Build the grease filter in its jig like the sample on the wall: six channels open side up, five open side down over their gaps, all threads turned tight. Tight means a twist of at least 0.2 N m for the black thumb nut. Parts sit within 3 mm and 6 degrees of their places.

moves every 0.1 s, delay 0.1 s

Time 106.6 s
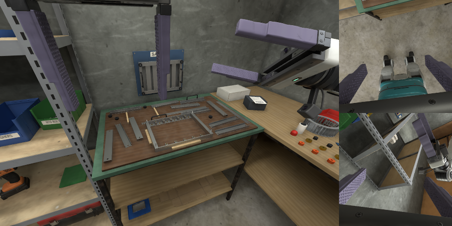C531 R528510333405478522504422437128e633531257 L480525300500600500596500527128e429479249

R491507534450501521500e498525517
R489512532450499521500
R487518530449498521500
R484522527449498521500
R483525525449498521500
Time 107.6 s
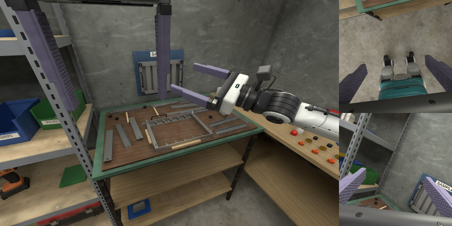C531 R508536360419494559559491580128e624553279 L480525300500600500596500527128e429479249

R469542494450500512500e483504523
R469544487451501509500e482501523
R471544481452503505500e482497523
R474544474454504501500e481492523
R479542468457505498500e482489521
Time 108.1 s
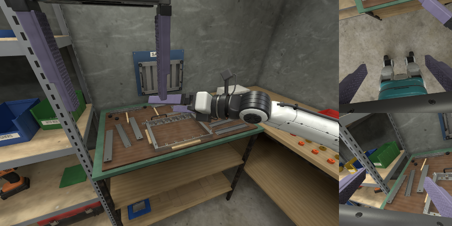C531 R493558353419529551557561555128e616555289 L480526300500600500596500527128e429479249

R485540464460506494500e481489520
R491538462463508491500e481487519
R497536461467509489500e481485517
R503533462471510487500e482484515
R509528463474511485500e482484514
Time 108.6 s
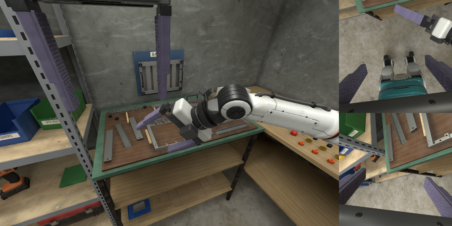C531 R488579333433569528570571495128e606548300 L480526300500600500596500527128e429479249

R514524466477511484500e483484512 Le500501500
R517521469481511484500e484483510 Le500501499
R520517472485511483500e484483509
R523513475487511483500e486484507
R523510479490511484500e489484505
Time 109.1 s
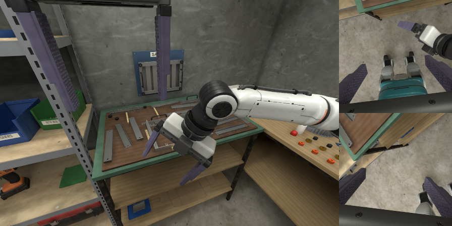C531 R496591316462592509582538456128e597539306 L480526300500600500596500527128e429479249

R523508482492511485500e490485504
R522505485494510486500
R521503488495508487500
R518501490496507489500
R515500492498506491500e493489501
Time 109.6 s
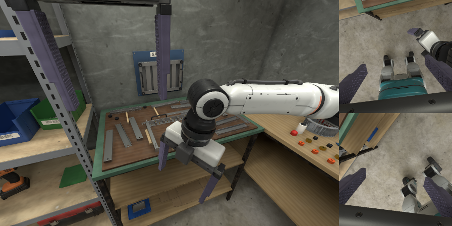C531 R509594306490600501577508437128e591531308 L480525300500600500596500527128e429479249

R513500494499505492500
R510499495499504494500
R506500497499502496500
R503500499500501498500
hold
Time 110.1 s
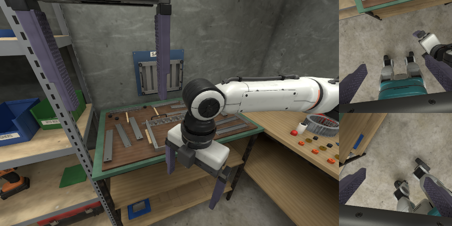C531 R514594304500600500574500432128e589528309 L480525300500600500596500527128e429479249

hold
R500500500
B500500496
B501500489
B503500480
B504500470
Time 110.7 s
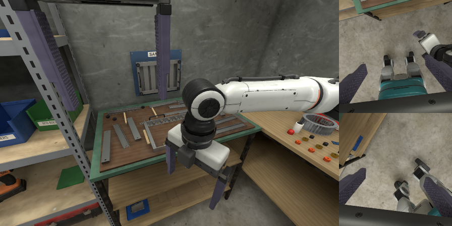C531 R514593304500600500573500432128e589528309 L480525300500600500596500527128e429479248

L501500501 B505500461
R501500500 B506500453
B507500446
B508499440
B509499434
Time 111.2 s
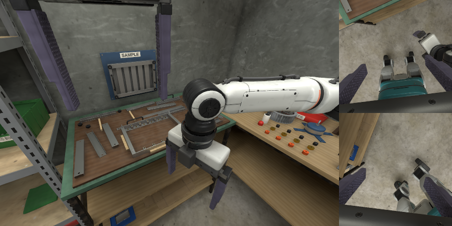C531 R514593304500600500573500432128e590528309 L480525300500600500596500527128e430479249

R501500500 B509499429
L501500500 B509500425
B510499422
B510499420
B510499420
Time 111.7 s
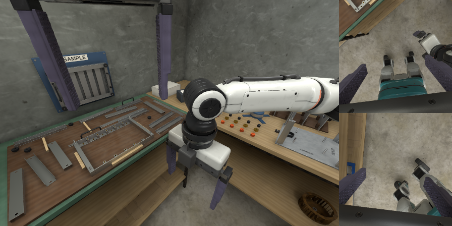C531 R515593304500600500573500432128e587528311 L480525300500600500596500527128e429479246

B510500420
B510500422
B510499424
B509499428
B508499433
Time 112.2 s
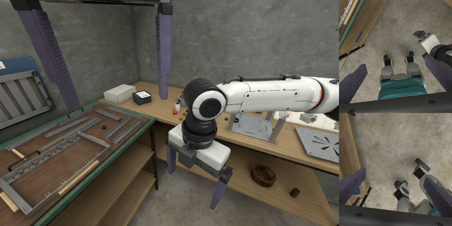C531 R515593304500600500573500432128e587528310 L480525300500600500596500527128e429479246

B508500439
B507500445
B506500452
B505499460
B504500469
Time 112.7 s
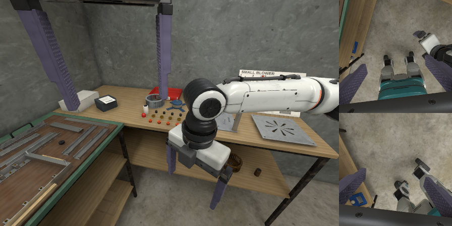C531 R514593304500600500573500432128e590528308 L480525300500600500596500527128e430479249

R499500500 L499500500 B503500478
B502500487
L498500500 B502500497
B506500506
R499500500 B516500516
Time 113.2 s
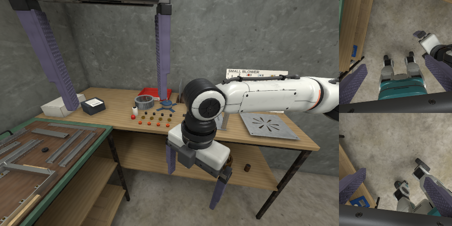C531 R514593304500600500573500432128e589528309 L480525301500600500596500527128e429479249

B527501525
B537501534
L498501502 B545501542
R499500501 B552502549
B558503554
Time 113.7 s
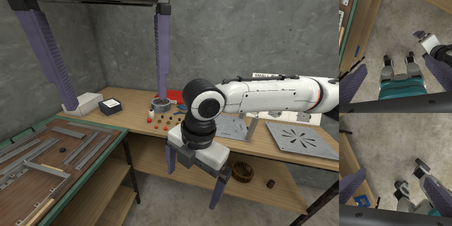C531 R514593304500600500573500432128e591528305 L480525300500600500596500527128e430479248

B563504558
B566504561
B567504563
L499500499 B566504562
B564504560
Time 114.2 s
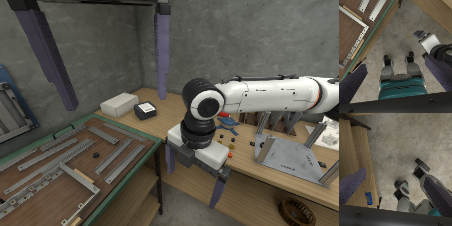C531 R514593304500600500573500432128e589528309 L479525300500600500596500527128e429479249

B561503557
B556503553
B549502546
B541501539
B532501531
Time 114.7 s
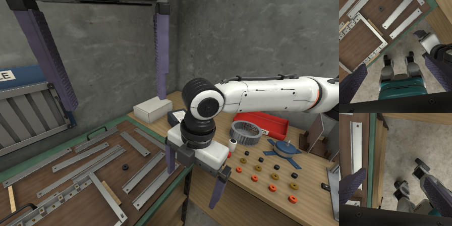C531 R514593304500600500573500432128e591528305 L479525300500600500596500527128e430479247

L502499499 B523501522
B513500512
hold
R502500498 L502500498
hold
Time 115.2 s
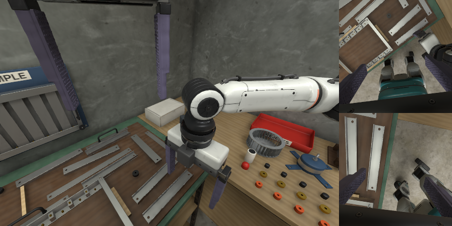C531 R514593304500600500573500432128e589528309 L480525300500600500596500527128e429479249

R500500500
hold
hold
hold
R495503499500500500460 L493504500500497500460
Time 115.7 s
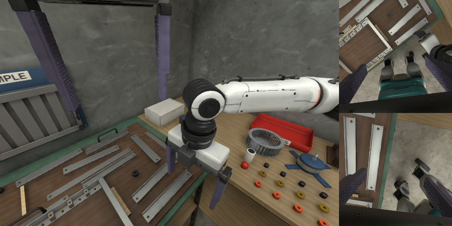C531 R514593304500600500573500432128e589528309 L480525300500600500596500527128e429479249

R487507499500500500460 L483509500500493500460
R475512498500501500460 L468517499500488500460
R466517497500502500500 L455523499500483500500e464503485
R462519496 L448527499500480500500e461505482
R464518496500501501460 L446528498500478500460e462508482
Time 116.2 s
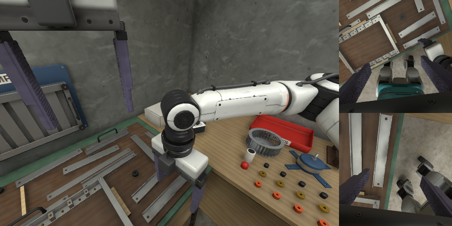C531 R500601303501600500572500431090e574530314 L461536300500600500586500550089e413480243

R473514497500501501460 L446528498500478500460e464510482
R483509499500501501460 L446528499500479500460e463516485
R492504500500500501460 L446528499500479500470e463521488
R498501500501500500460 L446529499500478501500
R501499500501500500460 L446529499500478501500e468523487
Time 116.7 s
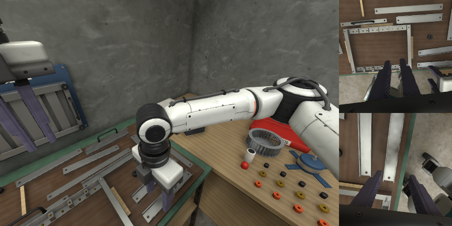C531 R492605302500600500571500430048e566532315 L431551300500600500558499581020e393489235

R501499500 L446528498499479500500e470526487
L445528498499479500500e474524486
L446529499500479501500e475527487
L447528499500478501500e476530488
L446528499500478501500e479531489
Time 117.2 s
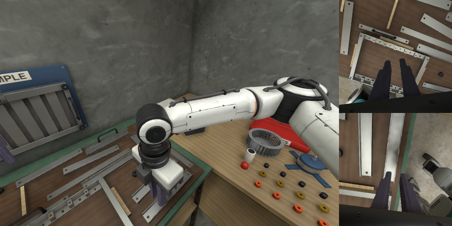C531 R492605302500600501571501430019e566532315 L404566299501600500525500597020e380501229

L445528499500479501500
L446529499500479501500e486526490
L446529499500478501500
L446529499500478501500
L446528499501479501500e493520498
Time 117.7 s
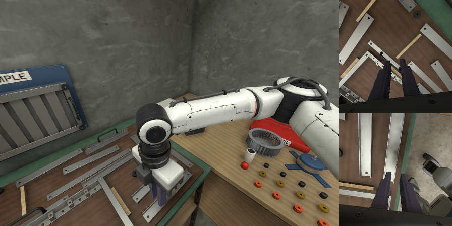C531 R492605302500600501571500430019e566532315 L371583299500600500479501598020e371518224

L446528498501479501500
L446528499500479501500
L446528500500479501500
L448527500501479501500
L453525500501481501500
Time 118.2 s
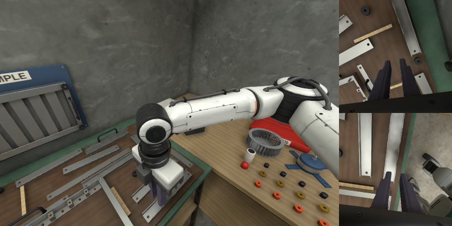C531 R492605302500600501571500430019e566532315 L344597298500600499445501584020e369526227

L465518501501486501500
L478511502500492501500
L490504502501496501500
L498501502
hold
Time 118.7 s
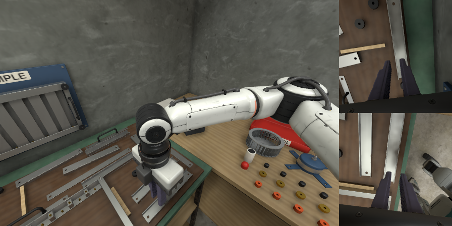C531 R492605302500600501571500430019e566532315 L331605297500600500430500571020e371531234

hold
hold
hold
R500509499
R500520499
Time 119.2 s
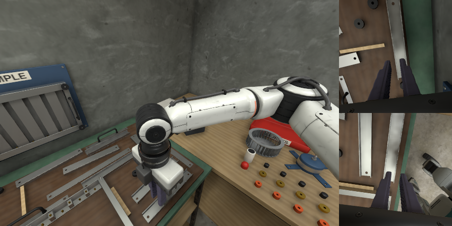C531 R492606302500600501571500430019e566533316 L331605298500600500430499572020e371531234

R500532499499500500500 L500500500
R500538499
R500533499
R500524500e498510501
R500515500
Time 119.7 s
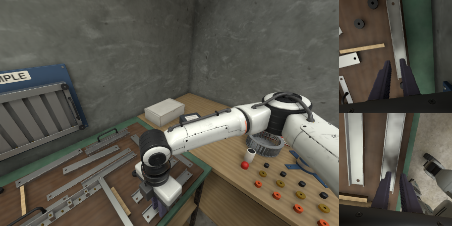C531 R492622301500600499571500430019e565541316 L331605298500600500430499572020e371531234

R500508500
hold
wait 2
R500502500500500500481
hold
hold
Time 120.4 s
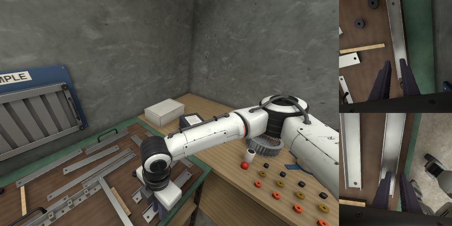C531 R492625302500600500571501430009e564543316 L331605298500600501430499572020e371531234

hold
hold
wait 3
R500490499
R498477499499497500500
R491466496500489500500
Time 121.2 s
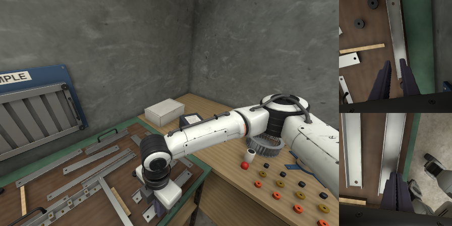C531 R491620301500600500572500431001e565541316 L331605298500600500430499572020e371531234

R484464492500480500500
R475477487500469500500
R469492485500461500500e463496498
R467499484500458499500e462498497
R466499483500458500500e462500495
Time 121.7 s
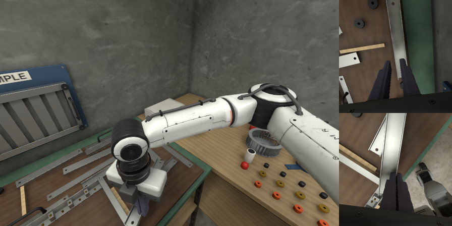C531 R480610296500600500597500476001e554536316 L331605298500600500430499572020e371531234

R466500482500458501500e463501493
R466500483500458501500
R468500484500459501500
R470500485501462501500
R478500489501472501500
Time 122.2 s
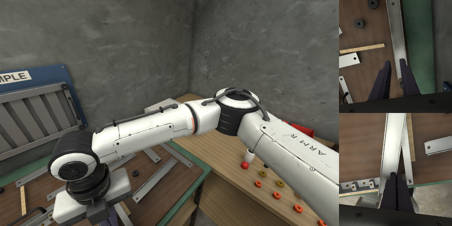C531 R460610286500600499581500558001e530537311 L331605298500600500430499572020e371531234

R486500493500483500500
R494500497500492500500
hold
hold
R500499500500500501500
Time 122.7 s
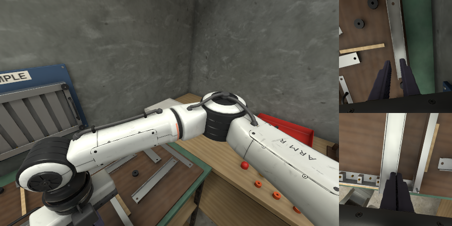C531 R456610284501600500571500570001e526538309 L331605298500600500430499572020e371531234

hold
R500501500
R500510500
R500518500
R500518500501500501500
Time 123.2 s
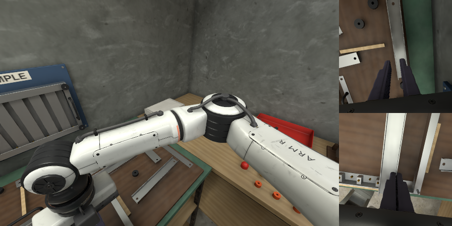C531 R456613284500600499571500571001e527539309 L331605298500600500430499572020e371531234

R500514499
R500512500
R500511500
R500511500
R500510500
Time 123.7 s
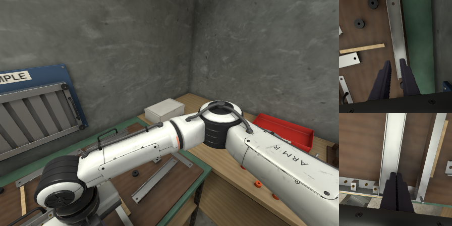C531 R456621283499600500571500571001e527544309 L331605298500600500430499572020e371531234

R500507500
R500504500e497498499
R500502500 Le501496502
hold
hold
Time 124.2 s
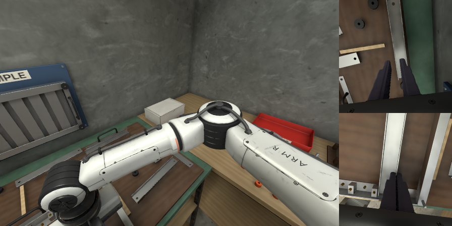C531 R456623283499600500571500571001e526544309 L331604298500600500430500572020e371531234

hold
R499500501500500500510 L499509499
R500500500500500500508 L499519498
R500500500 L498531496499500499500
L498538496
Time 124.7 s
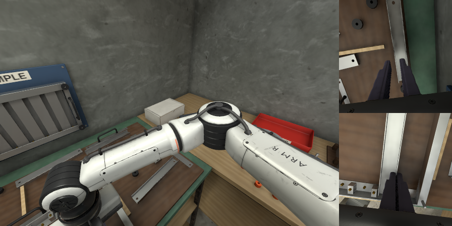C531 R456623284499600500571500571011e526544309 L330612297500600500430500572020e371534235

L499533498
R500500500 L500523499
L500514499
R500498500 L500508500500501500480
R500489500
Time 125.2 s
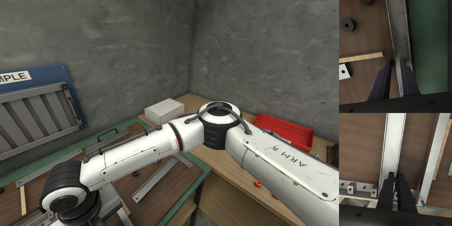C531 R456623284499600500571500571008e526543309 L330624296501600499430501572020e371539236

R501477502500502500500
R504466509500509500500 L500500500
R509462517500517499511
R515473528500528499500
R519487537500537500500
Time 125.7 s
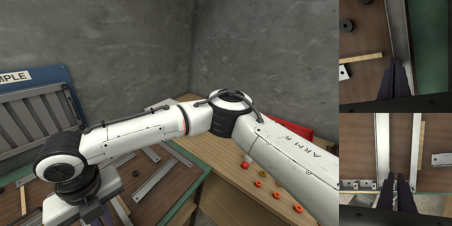C531 R460607291500600501587500550011e532536312 L330624296501600499431501572001e371539236

R521495541500541500500
R521497542500541500500e527495507
R521497542500541500500e524494505
R522497542500542500500
R521497541500540500500
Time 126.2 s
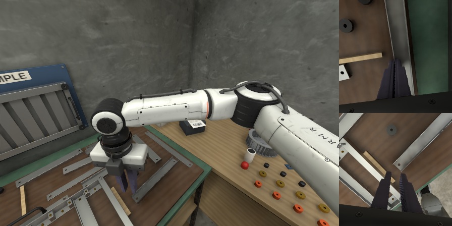C531 R472605314500600500596500473019e547534315 L330624296501600499431501572001e371539236

R519496538500537500500
R514498528500528499500
R509499517500517499500
R504500507500508500500
R501500502
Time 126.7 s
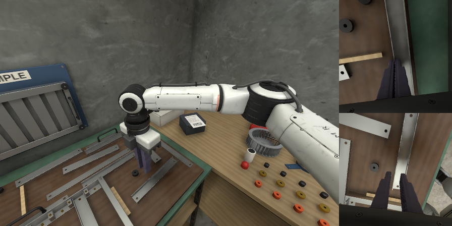C531 R479604327501600500576499435019e552534316 L330624296501600499431501572001e371539236

hold
hold
L501489500
L503477499500501500500
L513468496500506500500
L525465492500511500500
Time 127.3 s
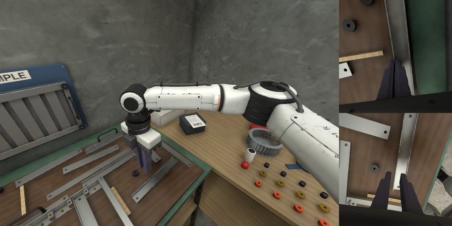C531 R479604327500600500575500434019e553534316 L331619296501600500431501573001e371537234

L539475488500518500500
L550490485500523500500
L555499484500526500500
L557500484499527500500
L558501484499527499500
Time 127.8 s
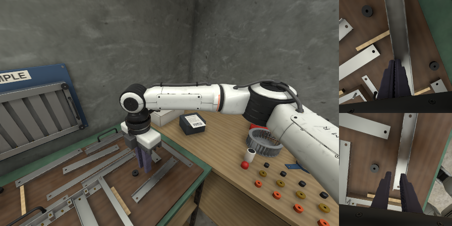C531 R479604327500600500575500434019e553534316 L352609289499600500461499592001e366532216

L558501484499526499500
L557501483499526499500e499501488
L557501483499527499500e500498495
R500500500 L558501483499527498500e500498499
L558501483499527499500e500498504
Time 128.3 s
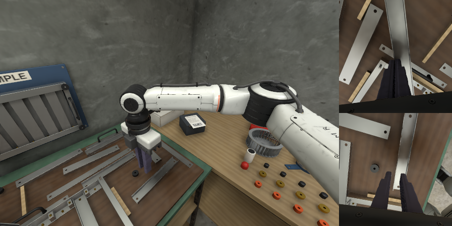C531 R479604327500600500575500434019e553534316 L383610280498600500510500599001e365534208

L558501484499526499500e501494512
L557501484499526499500
L555501484499525499500
L550501485499523499500
L537501489499517498500
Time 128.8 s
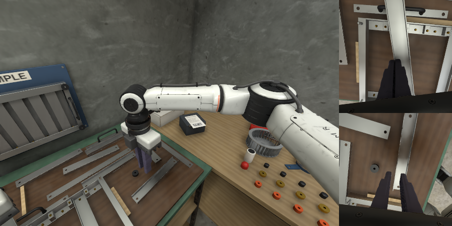C531 R479604327500600500575500434019e553534316 L414610271498600500556501583001e366531215

L523501494500511498500
L511501497500505499500
L504500499
hold
hold
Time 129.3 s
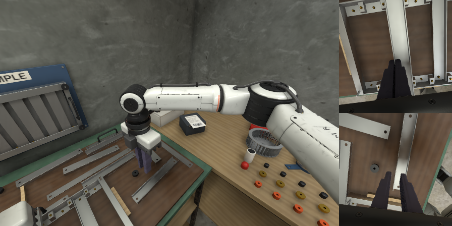C531 R478604327500600500575500434019e553534316 L425610268499600500570500571001e368529222

L500510500500501499500
L500519500
L499519500e501503504
L500515500
L500512500500500500500
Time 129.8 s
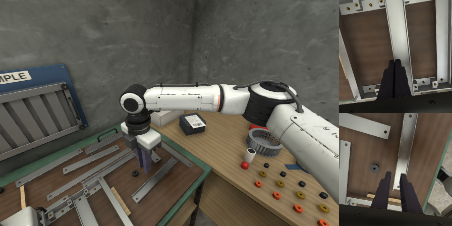C531 R479604327500600500575500434019e553534316 L425616268500600500571500570001e368530223

L500512499
L500511500
L500509500
L500506500
L500504500
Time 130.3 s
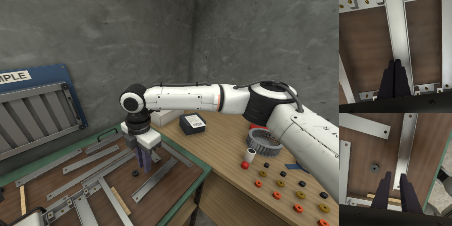C531 R479604327500600500575500434019e553534316 L425622268500600500571500570001e368532225

L500502500
hold
hold
R500509499 L500500500500500500510
R500520499 L500500500500500500508
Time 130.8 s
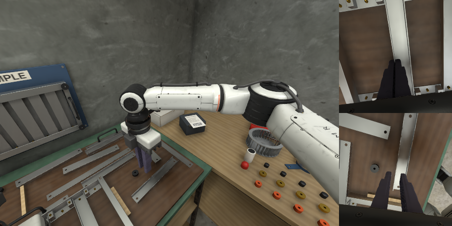C531 R478604327500600500575500434019e553534316 L425623268500600500571500570001e368533225

R501532499e499512501
R500538498501499500500
R500533498
R500523499
R500514500
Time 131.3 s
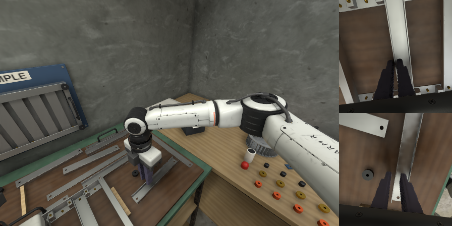C531 R479621326501600500576500435019e552541316 L425624268500600500571500570008e368533225

R500508500500500500481 L500498500
L500489500
R500501500 L498477502
L489467513
L480463524
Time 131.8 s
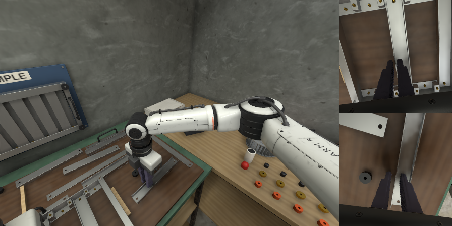C531 R479624326500600500576500435007e552544316 L424617269500600500571500570008e368531223

L478474526
L481489522
L489498512
L496500504
hold
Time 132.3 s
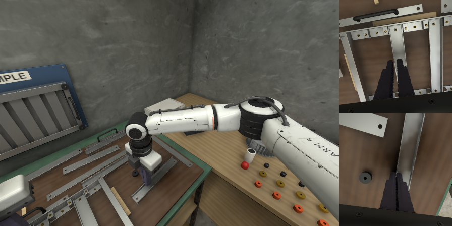C531 R479624326500600500576500435001e552544316 L416607279501600500571500570008e368529222

hold
R500488500
R499476498500498500500
R495467492500490500500
R490465485500481500500e493479498
R483476476500471500500 Le501496501
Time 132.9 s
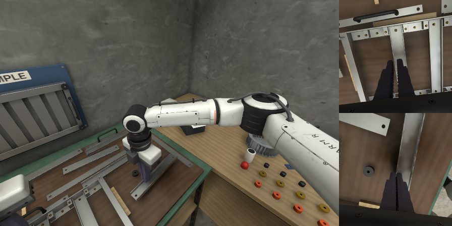C531 R477613324500600500582500443001e551537316 L416607279500600500571500570008e368529222

R479491470500464500500
R478499467500460500500
R478501466500459500500
R477499467500459500500
R477499467500459500500
